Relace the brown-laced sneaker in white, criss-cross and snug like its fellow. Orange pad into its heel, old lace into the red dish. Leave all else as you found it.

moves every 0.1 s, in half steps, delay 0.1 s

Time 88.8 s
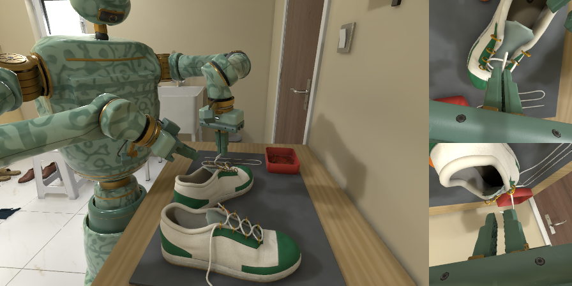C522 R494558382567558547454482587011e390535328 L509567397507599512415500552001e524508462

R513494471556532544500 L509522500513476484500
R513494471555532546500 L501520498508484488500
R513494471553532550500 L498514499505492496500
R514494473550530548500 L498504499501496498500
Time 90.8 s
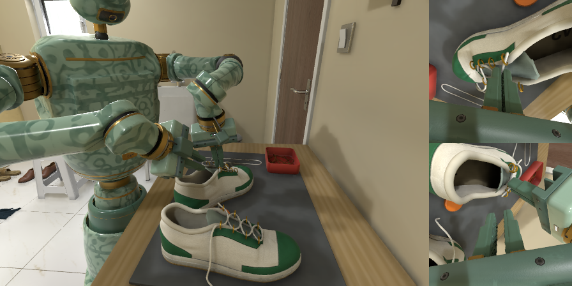C522 R499560372558560555508428569011e395529328 L506573393514597519401515494001e518513453

R519510516495500502500 L497508496456494516500e540562575
R524510519494500504500 L500508496453502516500
R527510521493502505500 L500506496452506518500
R533512524492502507500 L500504496451508517500
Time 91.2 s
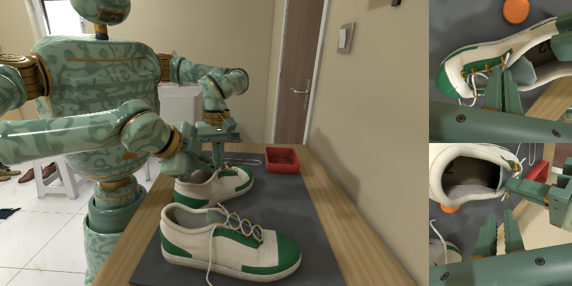C522 R503562376557563553510431572011e400529330 L506575392503600491401502490001e524522464

R535510527495500506500 L500504496454506515500
R524506519495500504500 L500502496470504509500
hold
R498498499
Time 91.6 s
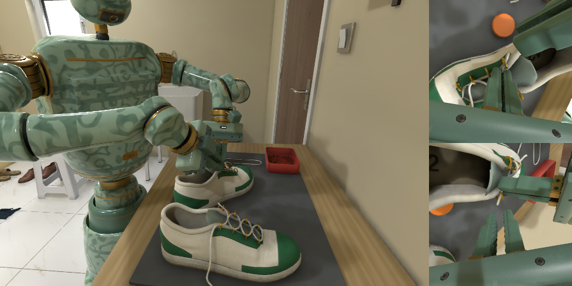C522 R509564380555567550513434574011e408528333 L505575390493594466401491495001e526534480

hold
hold
hold
hold
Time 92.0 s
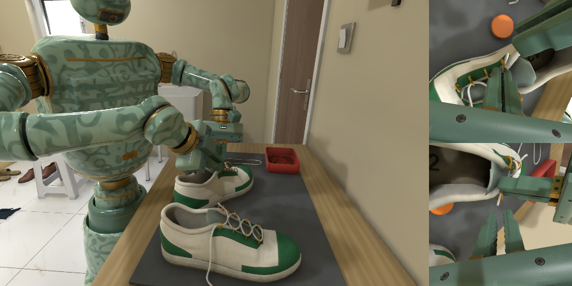C522 R509564380555567550513434574011e408528333 L505575390493594466401491495001e526534480

R501504503505514507500
R501510507511526513500
R502512510514534516500
R503510508514534516500
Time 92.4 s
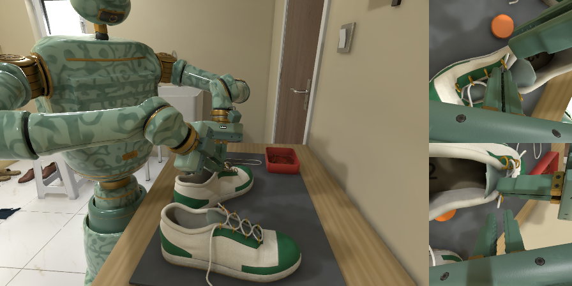C522 R509565381556568547525432568011e408527333 L505575390493594466401491495001e526534480

R503510508511530514500
R504512506510524512500
R507512508505514507500
R508510506
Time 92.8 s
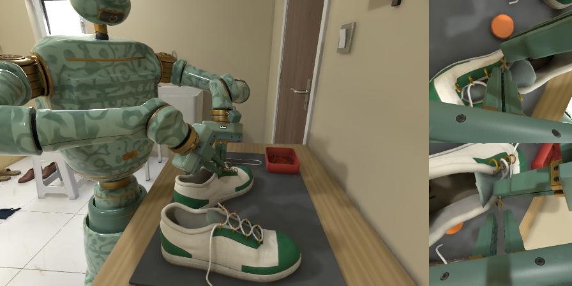C522 R510568382558570541545430555011e410525333 L505575390493594466401491495001e526534479

R506506505
R501502503500500500500
hold
R498500499500500500489
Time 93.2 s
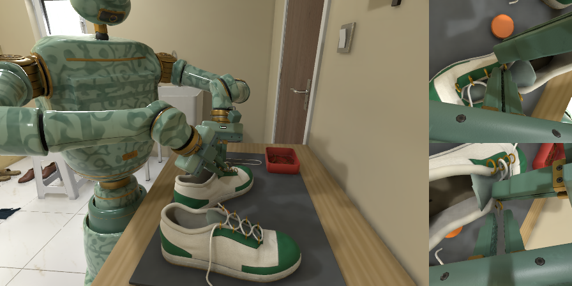C522 R511569383558570541546430555011e411525334 L505575390493594466401491495001e526534479

hold
hold
hold
hold
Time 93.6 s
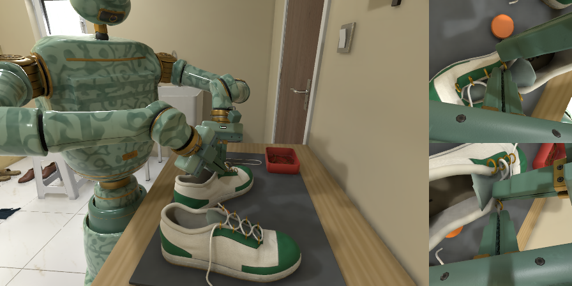C522 R511569383558570541546430555002e411525334 L505575390493594466401491495001e526534479

hold
L499498502500500500510
L499498502500500500506
R497494496
R495486488
R498480479498502499500 L500492504
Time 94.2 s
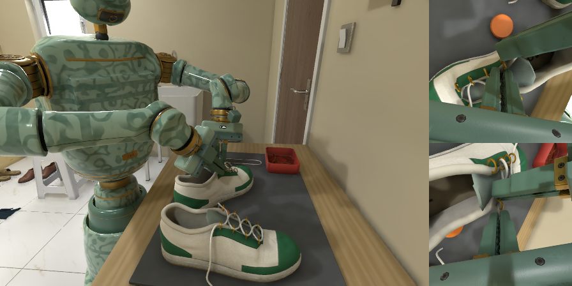C522 R511569382558570541546430555002e410525333 L505575390493594466401490495004e526534480

R505478473496506495500e492480494 L498478508500502500500
R508482480496506495500 L499468511498510499505
R505490491 L503466513496524498500
R501498498498502499500 L508476515495536497517
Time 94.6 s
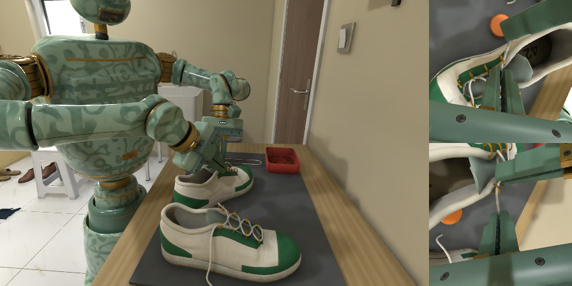C522 R512565378561570538546430555002e410522332 L505571392491594466400491500009e528531481

L513490518495544497500
L517498520494548495516
L517502520494548495500
L517504520495548497515
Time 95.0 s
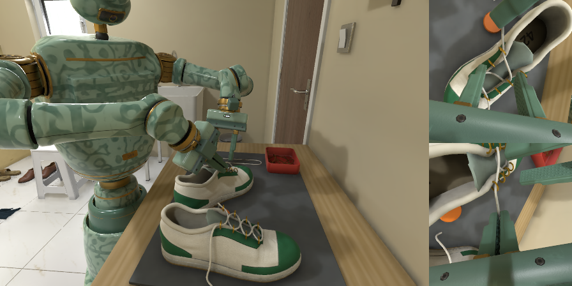C522 R512565378561570537546431555002e409522332 L508569396483593466405494531041e529529486

L518506523495548497500
L516508522495548497516
L513512518493548496500
L508518511496540495500
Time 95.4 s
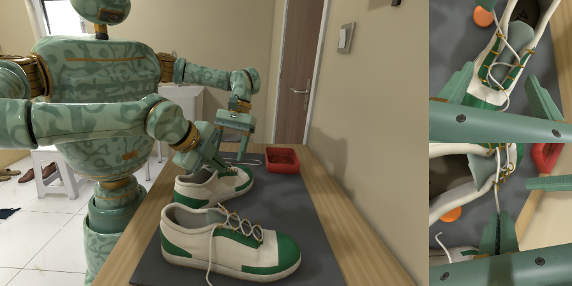C522 R512565378561570537546430555002e409522332 L512571400474592470421498562072e529528489

L500526504497524496500
R498498499 L493532496
L488540492500502500500
L488534492500500500474
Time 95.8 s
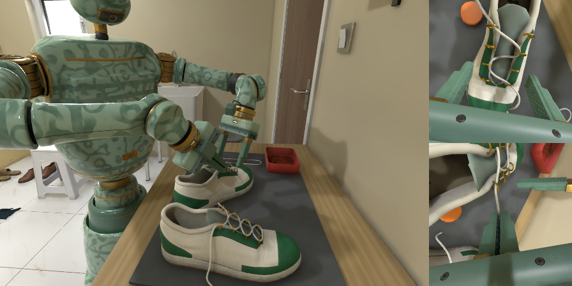C522 R512565378561570537546431555002e409522332 L512576400471592473432500573072e529529489

L494518495
L496504498
hold
hold
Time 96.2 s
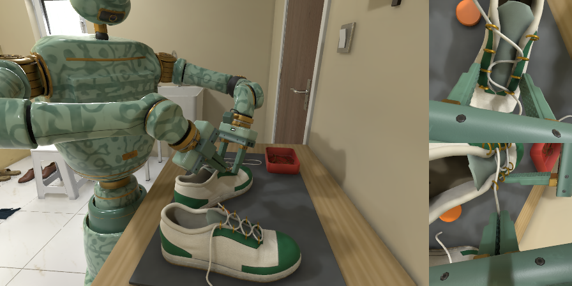C522 R512565378561570537546431555002e409522332 L511580399471592472432500573053e528531488

hold
R492484485
R483470467499504497500 L498502499500500500493
R480462456499506497500 L498502499502500501504
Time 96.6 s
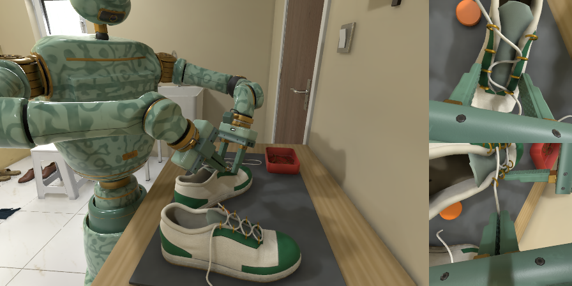C522 R510562374562570536546430555002e407520331 L511580399471592472432500573052e528531488

R480464456499506497500
R482464457499504497500
R482464457499504497500 L498502499500500500500
R480464456499506497500
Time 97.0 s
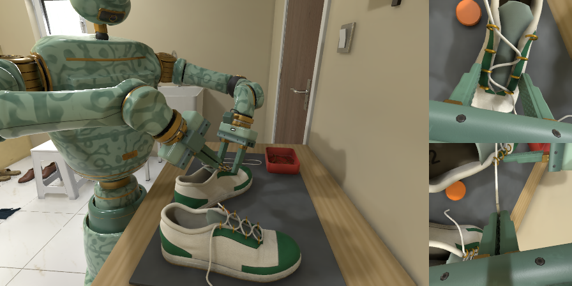C522 R506555365565568533547430554002e400517328 L511580399470592473432500573052e528531488

R481462459499506497500
R481462459499506497500
R482464457499506497500
R482464457
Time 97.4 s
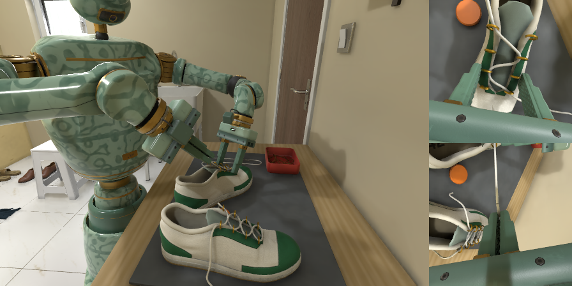C522 R502547356568567530548429552002e393515326 L511580399470592473432500573052e528531488

R480464456499506497500
R481464459
R480464456499506497500
R480462456499506497500
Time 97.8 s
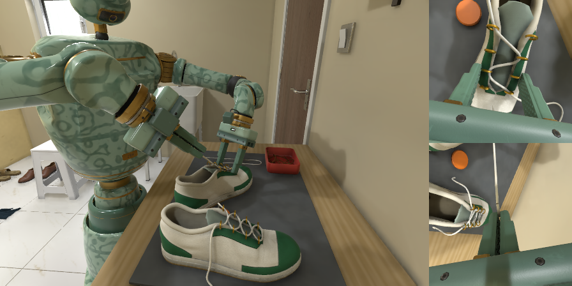C522 R498540347570566527548428550002e388512325 L511580399470592473432500573052e528531488

R482464457499506497500
R482464457498506499500
R482464457499506497500
R480464456499506497500
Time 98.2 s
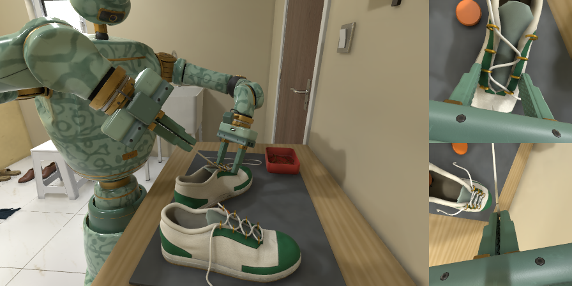C522 R495533340572565524549428549002e384510325 L511580399470592473432500573052e528531488

R480464456
R482464457499504497500
R482464457499506497500
R481464459499506497500
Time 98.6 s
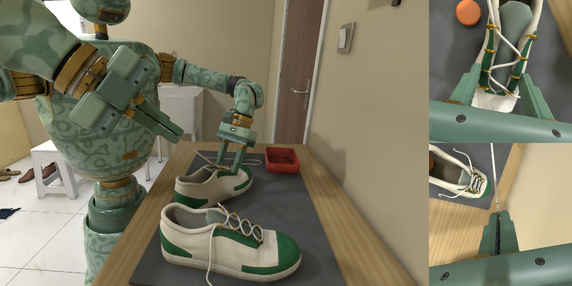C522 R491526330574564521549427548002e380508324 L511580399470592473432500573052e528531488

R481466459499506497500
R489478474
hold
hold
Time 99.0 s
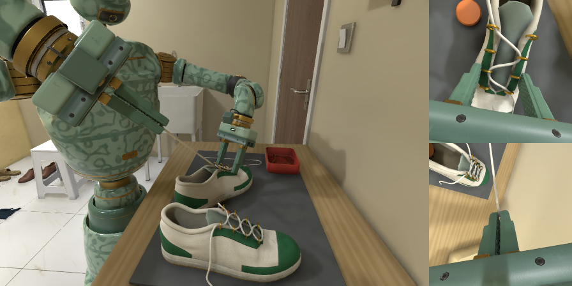C522 R488520324575563519550427546002e377507324 L511580399471592473432500573052e528531488

R499500502
hold
hold
R502538526497498505500e496502500
R505578552495496511500
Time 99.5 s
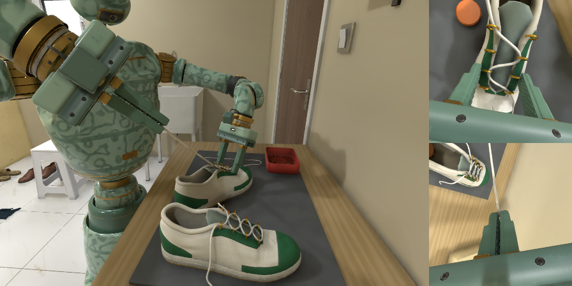C522 R488520324575563519550427546002e377507324 L511580399470592473432500573052e528531488

R506598564492494512500
R503598564494492512500
R501596564494492512500
R496592561492494512500 L498502499500500500520
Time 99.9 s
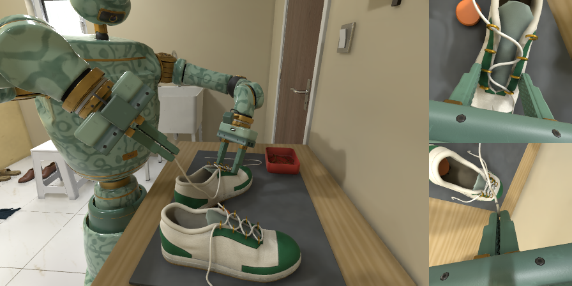C522 R489538335569570518553433552002e379510324 L511580399470592473432500573052e528532488

R478588556491494513500
R456580550490494515500 L500496500
R437568540487492516500 L507472508
R425566531486492518500e469502500 L512450520500500500495
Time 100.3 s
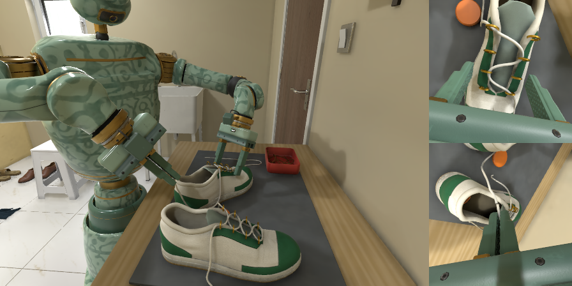C522 R483559348561578516557443559002e378515324 L511580399470592473432500573072e529531488

R426566521487494516500 L509454534502508496500
R433570513490496515500 L503472551502518492486
R442574504491498513500 L490502571505530487500
R449574499492498512500 L481524589507538481489
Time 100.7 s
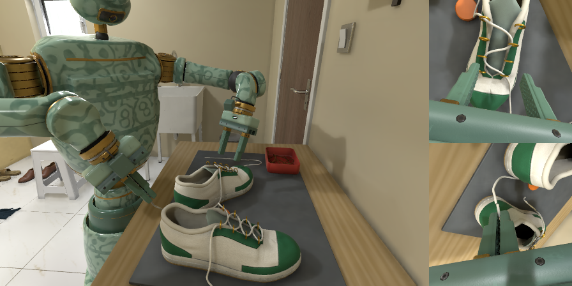C522 R469573352551585511560455566002e371518324 L513572408472593476439502579056e530525495

R453574496492498512500 L477534598508544480500
R457570496492498512510 L476534600507546479489
R472544497495498506500 L477534601507546479500
R489516499496498503520 L477534601509546478489
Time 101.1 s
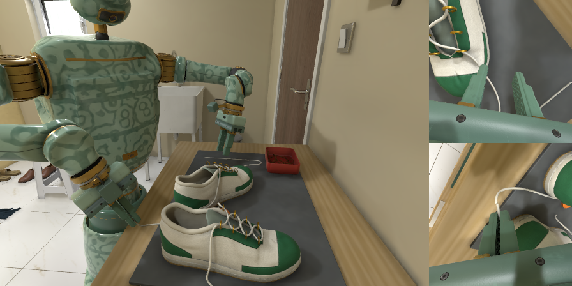C522 R460588351544589507563464569013e368522325 L508579428480597488466505594034e529523509

L478534599509544478500
R499494502500500500500 L478534599508544480489
R496464503 L478534599508544480500
R493430501 L479530593508542480500
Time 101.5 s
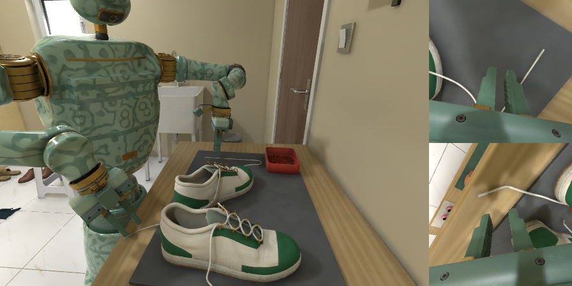C522 R459589351544590506562464570024e368522325 L504585446491600496494504600013e527522518

R495412502 L486518558506526488500
R502412505500498500500
R519418512503486499500 L500502500502502501500
R538424517505470498500e531466496 L501500498
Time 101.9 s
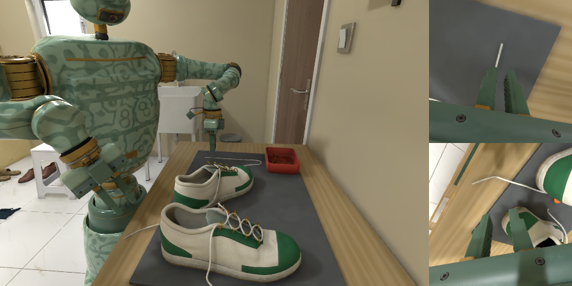C522 R458573351544589507562464570024e365516325 L501589458500600500514500599013e524521526

R560430524505456498500 L500498500500500500500
R573432529506448496500
R580434532509444496500
R577436530509448496500 L500500500
